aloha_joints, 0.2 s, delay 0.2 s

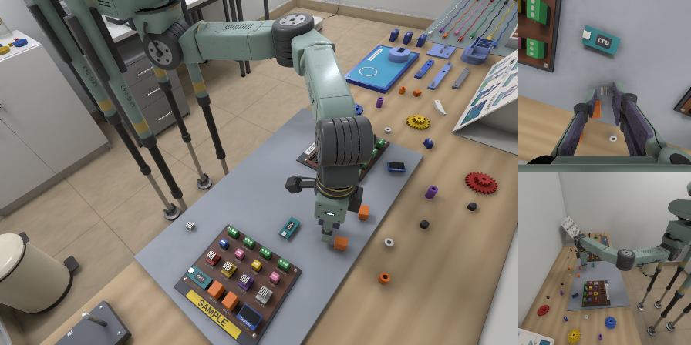R joints -22 95 90 74 85 91 109, 822 -156 46, 0 0 -100, -33 94 0, 26. Torso joints 614. Base. Camera 931 -441 570, -47 47 -75, 78 61 -10
[-0.392, 1.655, 1.576, 1.291, 1.488, 1.590, 1.905, 0.22, 0.614, 0.000, 0.000, 0.000]

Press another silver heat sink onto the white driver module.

[-0.391, 1.637, 1.591, 1.292, 1.501, 1.571, 1.906, 0.22, 0.614, 0.000, 0.000, 0.000]
